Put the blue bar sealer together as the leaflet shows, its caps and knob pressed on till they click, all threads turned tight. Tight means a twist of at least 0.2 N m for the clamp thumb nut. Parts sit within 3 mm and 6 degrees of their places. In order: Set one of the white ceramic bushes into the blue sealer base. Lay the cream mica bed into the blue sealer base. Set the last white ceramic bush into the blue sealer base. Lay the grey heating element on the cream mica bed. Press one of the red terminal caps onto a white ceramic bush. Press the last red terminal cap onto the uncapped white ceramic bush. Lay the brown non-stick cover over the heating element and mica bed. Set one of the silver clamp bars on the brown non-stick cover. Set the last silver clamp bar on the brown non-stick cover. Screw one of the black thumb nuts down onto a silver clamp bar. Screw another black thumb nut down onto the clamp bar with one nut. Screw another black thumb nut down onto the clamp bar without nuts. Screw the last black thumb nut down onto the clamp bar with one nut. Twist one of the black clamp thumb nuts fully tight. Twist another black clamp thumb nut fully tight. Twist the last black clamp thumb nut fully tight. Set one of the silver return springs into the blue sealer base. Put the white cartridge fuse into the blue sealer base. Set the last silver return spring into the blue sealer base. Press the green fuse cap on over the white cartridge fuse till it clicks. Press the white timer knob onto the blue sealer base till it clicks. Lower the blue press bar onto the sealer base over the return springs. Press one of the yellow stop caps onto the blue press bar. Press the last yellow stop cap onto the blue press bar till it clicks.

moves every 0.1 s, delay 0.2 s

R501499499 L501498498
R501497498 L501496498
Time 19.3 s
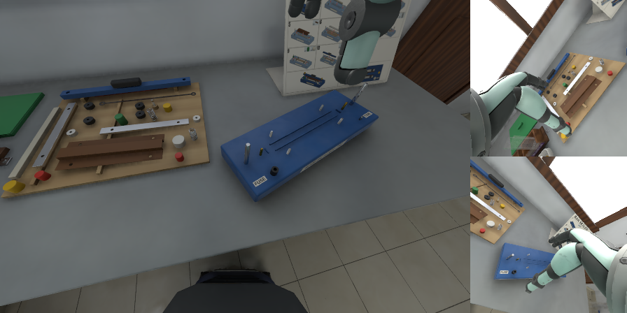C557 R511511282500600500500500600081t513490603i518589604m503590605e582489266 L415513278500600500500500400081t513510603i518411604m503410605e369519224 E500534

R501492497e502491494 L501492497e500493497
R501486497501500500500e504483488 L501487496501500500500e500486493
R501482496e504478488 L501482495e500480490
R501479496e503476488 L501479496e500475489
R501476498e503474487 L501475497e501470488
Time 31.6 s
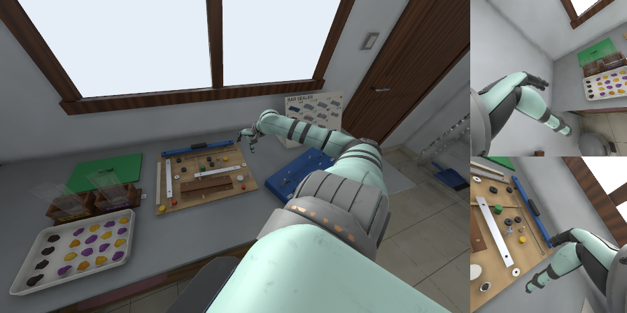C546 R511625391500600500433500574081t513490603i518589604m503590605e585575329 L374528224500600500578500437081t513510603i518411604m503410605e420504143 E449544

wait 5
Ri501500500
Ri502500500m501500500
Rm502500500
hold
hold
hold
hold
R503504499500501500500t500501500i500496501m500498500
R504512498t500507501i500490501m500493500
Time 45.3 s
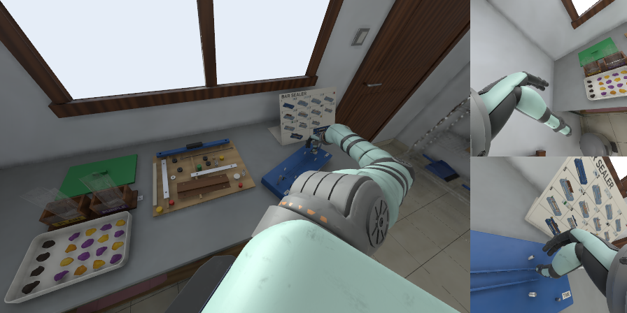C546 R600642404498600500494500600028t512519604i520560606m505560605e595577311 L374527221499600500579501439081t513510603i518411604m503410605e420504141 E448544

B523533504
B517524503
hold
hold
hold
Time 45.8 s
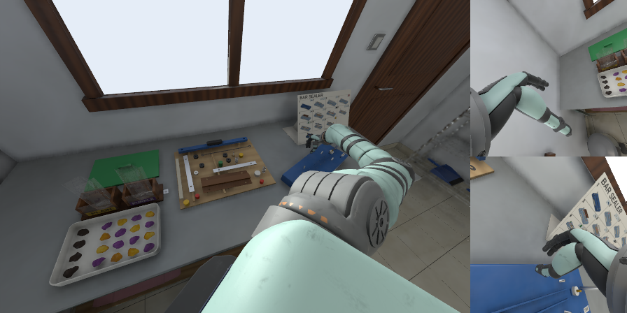C546 R604639405501600500494500600028t512519604i520560606m505560605e602577313 L375530221501600500579499439081t513510603i518411604m503410605e427504143 E448544

R504501501500500500500
hold
hold
hold
hold
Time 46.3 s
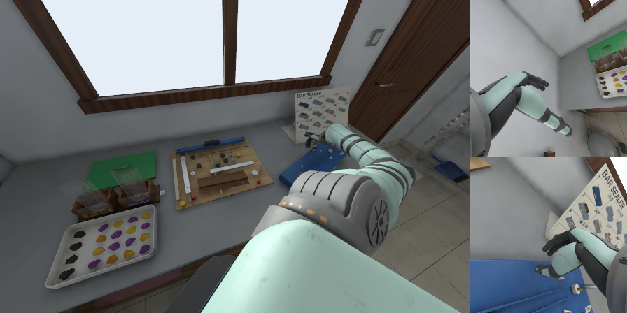C546 R601641404499600500494500600028t512519604i520560606m505560605e596577311 L374528221500600500579500439081t513510603i518411604m503410605e420504141 E448544

hold
hold
R495499499500498500500t501500500i500499499
R485498496500496500500t501501500m500499500
R472497492500492500500i500499500
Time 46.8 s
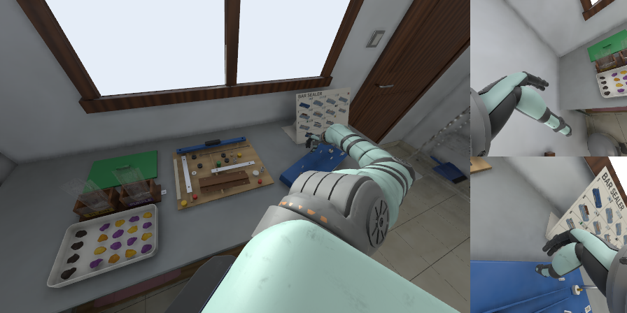C546 R601641404500600500494500600028t512519604i520560606m505560605e596577311 L374528221500600500579500439081t513510603i518411604m503410605e421504141 E448544

R461498490500488500500
R453499489500485500500
R450500488500484500500
R449499488500484501500
R447499488500483501500
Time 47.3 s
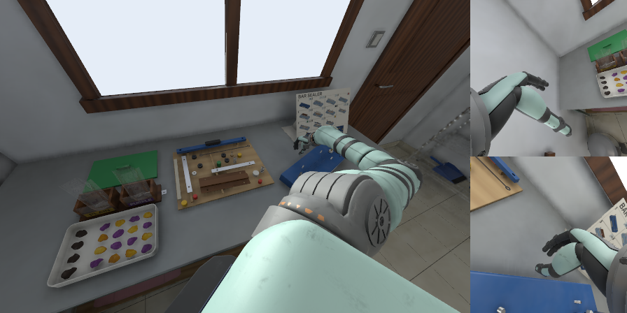C546 R583641400500600500473500596026t513520604i520559605m505559605e599576309 L374528221500600500579500439081t513510603i518411604m503410605e422504142 E448544

R446499488500483501500
R447499487499484500500
R447498487499484500500
R447498488500483501500
R448499488500483501500
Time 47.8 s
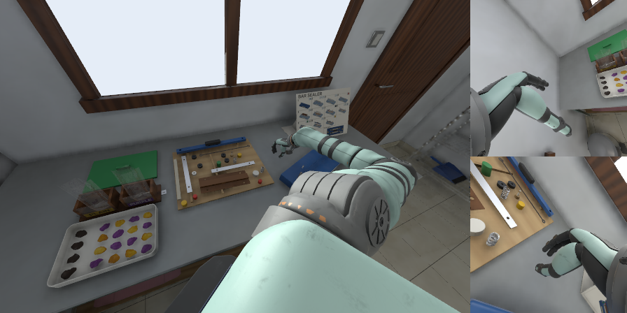C546 R554641393501600500445500584026t513520604i520559606m505559605e598577311 L374528221500600500579500439081t513510603i518411604m503410605e422504142 E448544

R448499488500483501500
R448499488500484501500
R448499488500484500500
R448498488499483500500
R448498488499483501500
